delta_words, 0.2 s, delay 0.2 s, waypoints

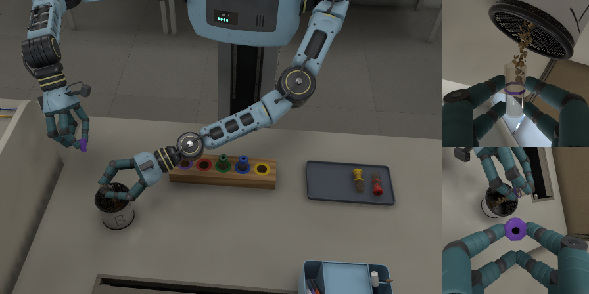R -351 818 728, 25 81 -52, -28 -46 -84, 18, tips 18 -17 129, 19 17 131, -19 5 126, -19 -4 125. L -269 894 645, -89 22 -41, 46 47 -75, 17, tips 18 16 129, 19 -17 131, -19 -17 130, -19 16 130. Base. Camera 1052, 0 75 66, 100 0 0

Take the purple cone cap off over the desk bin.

R down 1 away 2 tipaway 1 cw 2 close 14t501534479i500452460m500468471r500533471 L right 0 tipnear 7 cw 2 tipright 3 close 14t500467479i500548460m500547462r500454462 B500500500
